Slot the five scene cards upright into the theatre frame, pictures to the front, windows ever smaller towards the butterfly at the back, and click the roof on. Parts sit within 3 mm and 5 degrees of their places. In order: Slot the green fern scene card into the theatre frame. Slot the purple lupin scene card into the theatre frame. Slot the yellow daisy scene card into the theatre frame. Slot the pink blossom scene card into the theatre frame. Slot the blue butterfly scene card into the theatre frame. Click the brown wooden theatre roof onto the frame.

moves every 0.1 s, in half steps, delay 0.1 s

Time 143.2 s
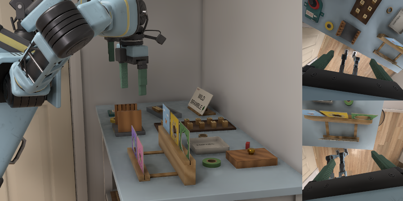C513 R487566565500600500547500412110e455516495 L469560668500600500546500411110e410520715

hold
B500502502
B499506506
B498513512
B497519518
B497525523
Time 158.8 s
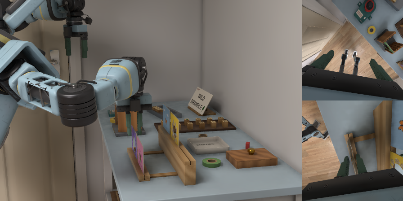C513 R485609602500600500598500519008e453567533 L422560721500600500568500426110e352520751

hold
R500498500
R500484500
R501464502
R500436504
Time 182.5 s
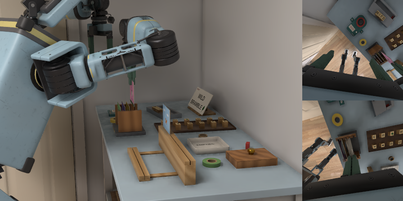C513 R481585683500600500598500519001e510541613 L446560731500600500572500430110e374519757

R500534500
R500548500e506530499
R500564500
R501566502
R500558500
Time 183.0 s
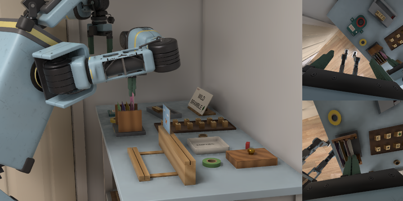C513 R480597683499600500598501519001e511546613 L446560731500600500572500430110e374520757

R502544499e500504500
R502530499e498492501
R500514500e500498500
hold
hold
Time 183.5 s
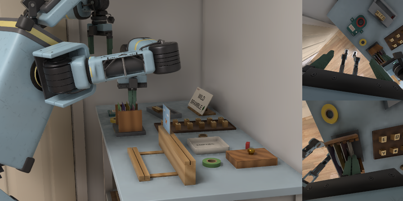C513 R480607683500600500598500519001e511548613 L446560731500600500572500430110e374519757

hold
R500500500
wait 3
R500500500500500500510
R500500500500500500509
hold
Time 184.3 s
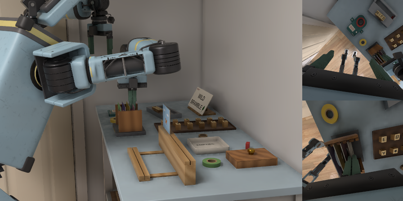C513 R480607683500600500598500519010e511548613 L446560731500600500572500430110e374519757

hold
hold
R500490500
R500474500
R500448500
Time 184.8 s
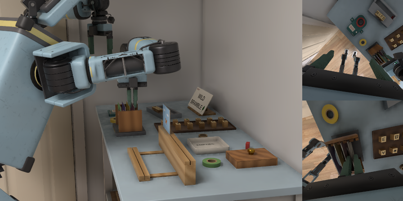C513 R480604683500600500598501519010e511547612 L446560731500600500572500430110e374519757

R503424497
R515428471e499476463
R532450439500500500512e500494434
R543474421e500506410
R546488413e496516401
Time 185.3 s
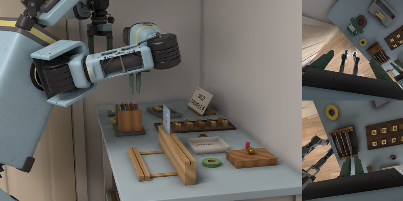C513 R485590674500600500598500519019e510542604 L446560731500600500572500430110e374519757

R545494411
R547494410
R549494409499500498500
R547494410
R547494410
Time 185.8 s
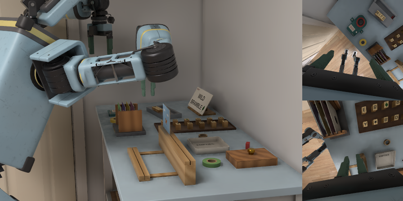C513 R498588650500600501598500519022e506546577 L446560731500600500572500430110e374519757

R547496410
R546496413
R544494418
R533494437
R523496459
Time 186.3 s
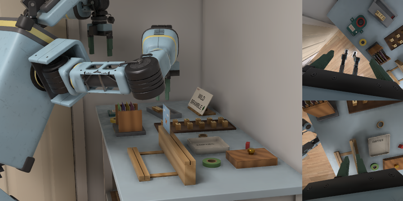C513 R510586626500600501598500519022e496554555 L446560731500600500572500430110e374519757

R513500481
R504500494
hold
hold
R500510500
R501520497
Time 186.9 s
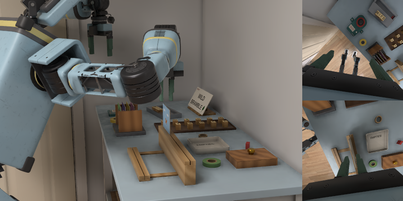C513 R512586622500600500598500519022e493556552 L446560731500600500572500430110e374519757

R501530497
R502536499
R500532500
R500524500
R500512500
